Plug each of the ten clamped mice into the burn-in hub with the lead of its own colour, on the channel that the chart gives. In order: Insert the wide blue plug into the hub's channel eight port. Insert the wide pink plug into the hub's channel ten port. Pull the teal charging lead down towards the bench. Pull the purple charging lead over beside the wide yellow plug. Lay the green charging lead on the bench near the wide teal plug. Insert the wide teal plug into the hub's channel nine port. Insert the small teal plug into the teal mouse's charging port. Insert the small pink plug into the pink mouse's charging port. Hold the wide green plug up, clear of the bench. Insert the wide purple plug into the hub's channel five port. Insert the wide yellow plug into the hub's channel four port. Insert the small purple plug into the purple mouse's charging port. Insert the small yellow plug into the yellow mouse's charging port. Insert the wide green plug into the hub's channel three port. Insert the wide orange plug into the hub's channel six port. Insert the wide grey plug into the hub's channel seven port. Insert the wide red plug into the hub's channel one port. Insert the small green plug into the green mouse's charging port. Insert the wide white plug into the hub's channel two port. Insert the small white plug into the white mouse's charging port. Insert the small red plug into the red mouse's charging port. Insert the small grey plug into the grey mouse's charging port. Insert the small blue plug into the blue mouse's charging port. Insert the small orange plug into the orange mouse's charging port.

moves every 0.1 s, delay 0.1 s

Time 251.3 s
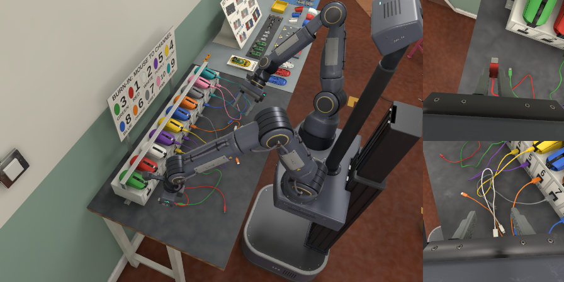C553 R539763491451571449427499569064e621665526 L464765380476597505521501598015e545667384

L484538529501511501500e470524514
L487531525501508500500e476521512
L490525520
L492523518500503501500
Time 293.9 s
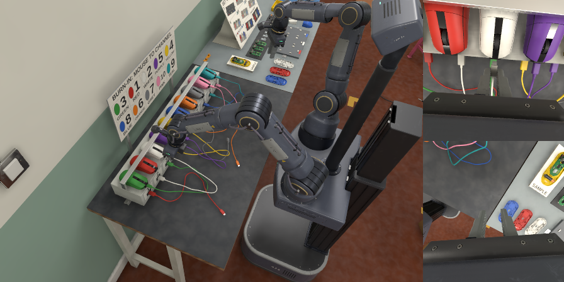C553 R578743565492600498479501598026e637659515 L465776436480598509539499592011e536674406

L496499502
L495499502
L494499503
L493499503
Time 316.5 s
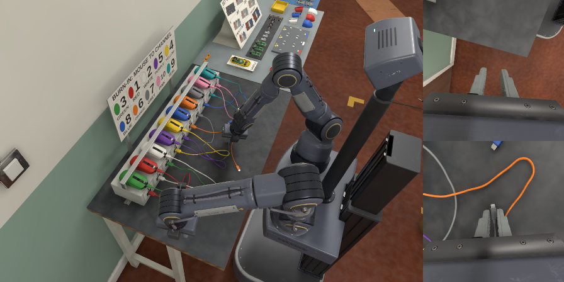C553 R527798476480595525598520504013e567670449 L482743341502600509597500477026e555659336

R501463495
R501455498
R500446506500499499500
R500445516500496498500
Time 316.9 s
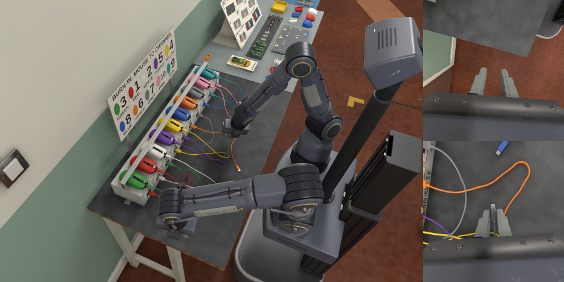C553 R527785474480595525598520504013e579662455 L482743341503600509597500477026e555659336

R500457530501487492500
R500471541502478487500
R499488546504472483500
R498496546506470483500
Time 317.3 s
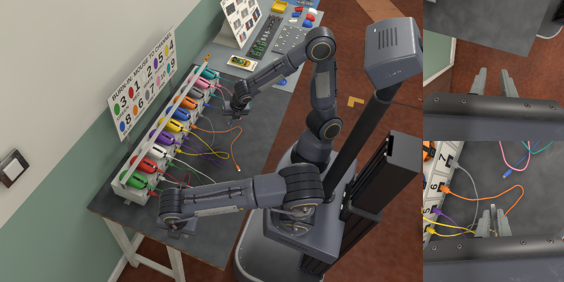C553 R527767484485596523597510521013e594658469 L482743341503600509597500477026e555659336

R496500543508470484500
R494500543510470485500
R488499543512470486500
R481500542514469488500
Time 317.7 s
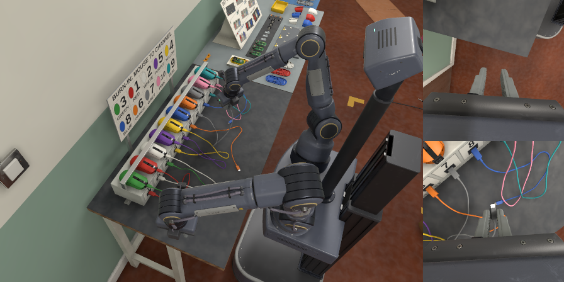C553 R525766502497596529579485559013e588662476 L482743341502600509597500477026e555659336

R473502540515470490500
R467506536514473492500
R468514528511481495500
R474520519507489498500
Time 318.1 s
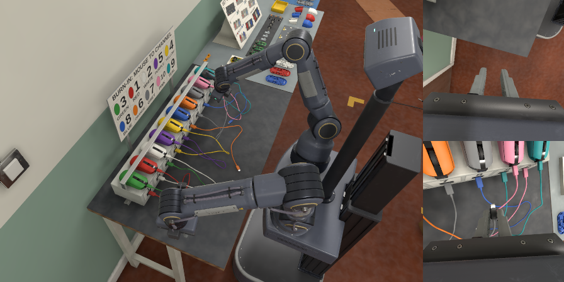C553 R514768519496589546546461580013e577668478 L482743341502600509597500477026e555659336

R481521512503494500500
R487518507501498501500
R494510503
hold
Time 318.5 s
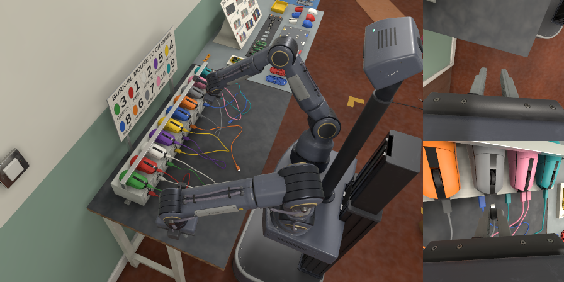C553 R505776525493586550536455582013e568675478 L482743341502600509597500477026e555659336

hold
hold
R499499502499499500500
R496498504498498500500
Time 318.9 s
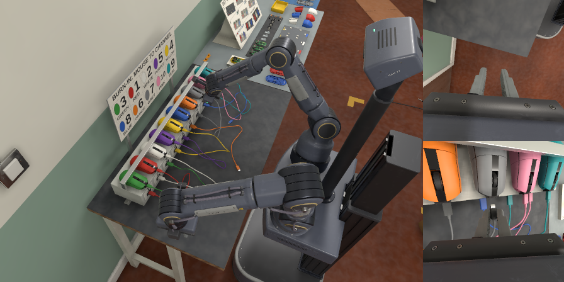C553 R505777525492586551537455582013e567675478 L482743341502600509597500477026e555659336

R495498504
R496499503
R497499501
R496499502
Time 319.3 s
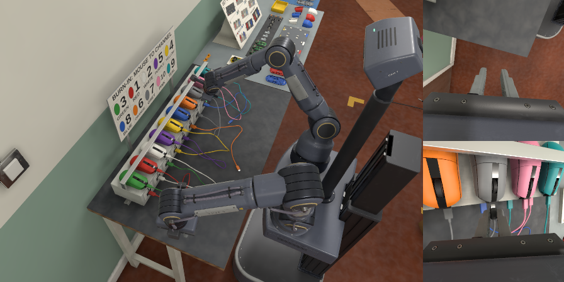C553 R502776526492587549535457583013e567676480 L482743341502600509597500477026e555659336

R494499503
R493499504
R492499504
R492499504
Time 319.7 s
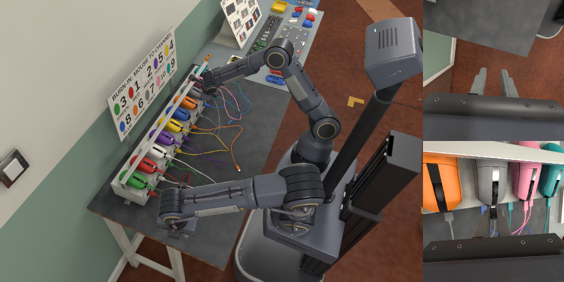C553 R501776526493587548535457583013e565678481 L482743341502600509597500477026e555659336

R492499504
R494499503
hold
hold
